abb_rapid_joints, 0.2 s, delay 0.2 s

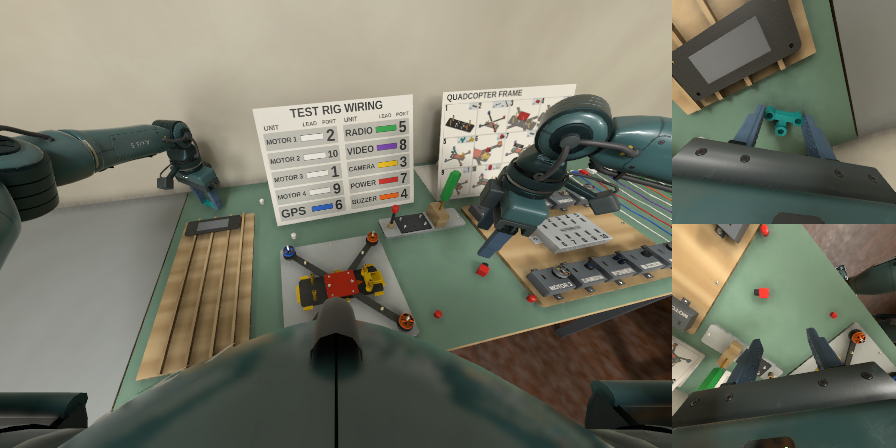R joints 100 69 -95 122 -85 91 -14, 375 -284 146, 0 0 -100, -92 38 0, 62. L joints 91 34 -119 45 -68 71 161, 605 376 25, 1 0 -100, 43 90 1, 52. Torso joints 371. Base. Head 0 48. Camera 108 0 477, 67 0 -74, 0 -100 0
T_ROB_R: MoveAbsJ [99.6,68.9,-95.4,122.2,-85.3,91.4,-14.2], vmax, fine, tool0;
T_ROB_R: g_MoveTo 61.8;
T_ROB_L: MoveAbsJ [91.3,34.2,-119.4,44.6,-68.2,70.8,160.7], vmax, fine, tool0;
T_ROB_L: g_MoveTo 51.8;
Set_torso [370.8];
Set_base [0.0,0.0,0.0];
Set_head [0.1,47.9];

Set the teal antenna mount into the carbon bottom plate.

T_ROB_L: MoveAbsJ [100.9,39.5,-121.0,61.0,-70.5,73.2,152.1], vmax, fine, tool0;
T_ROB_L: g_MoveTo 41.8;
